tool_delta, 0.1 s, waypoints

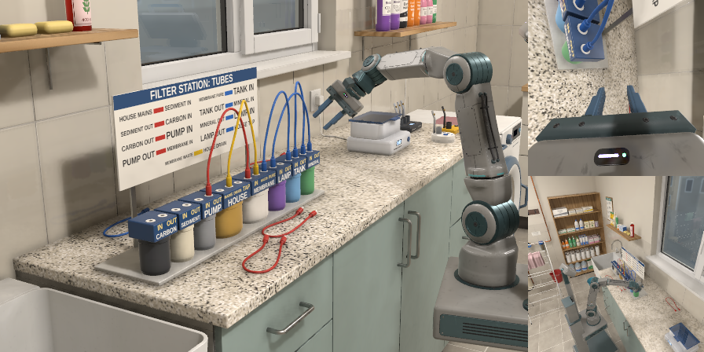R 169 411 2147, -72 69 9, -61 -68 40, 40. Base. Camera 1523, -1 26 96, 100 2 0

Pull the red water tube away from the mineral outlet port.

R449563545483505567500
